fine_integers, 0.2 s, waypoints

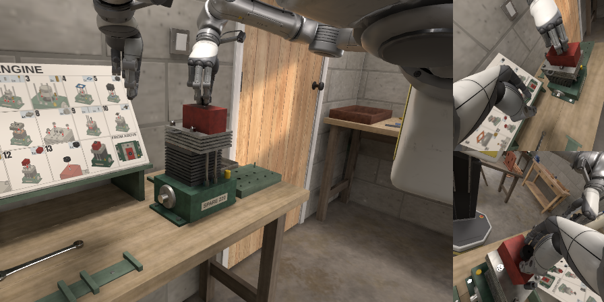R 613 -27 324, 0 0 -100, -54 84 0, 42, tips 14 22 134, 26 80 135, 7 80 136, -11 43 71. L 595 194 351, 0 -1 -100, -82 58 0, 11, tips 15 -31 134, 17 -70 136, 7 -47 80, -11 -44 71. Base. Camera 42 512 422, 64 -71 -29, -73 -68 6
61303,-2706,32389,-8804,30154,54,4207,1384,2167,13393,2578,7982,13527,669,8006,13579,-1060,4328,7118,59464,19436,35125,14423,-27871,81,1149,1533,-3089,13409,1675,-7042,13597,695,-4673,8030,-1058,-4357,7107,0,0,0

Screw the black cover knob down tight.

61310,-2678,32384,-8677,30201,45,4038,1374,2312,13393,2578,7824,13526,669,7808,13527,-1059,4340,7073,59474,19459,35111,14425,-27874,68,1173,1481,-3082,13407,1666,-7021,13595,690,-4680,8047,-1060,-4392,7146,3,-10,0
